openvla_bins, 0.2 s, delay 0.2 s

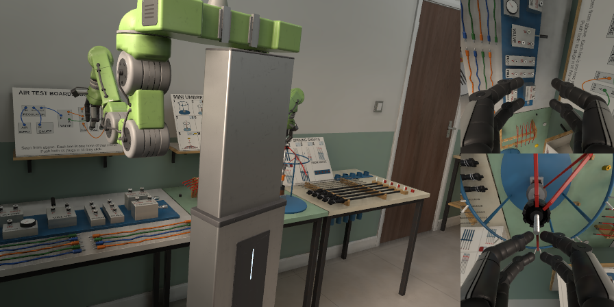R 253 -54 1827, -21 86 46, -86 5 -50, 8, tips 18 -12 146, 18 12 146, -18 11 146, -18 -11 146. L -512 -117 1350, -28 82 50, -50 -57 65, 40, tips 18 28 147, 18 -28 146, -18 -28 147, -18 28 146. Base. Camera 639, 7 -97 -22

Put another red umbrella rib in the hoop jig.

108 121 118 123 142 132 25 128 126 128 128 130 128 128 130 128 128 126 128 128 128 128 128 128 128 81 128 128 128 128 128 128 128 128 128 128 128 128 128 128 128
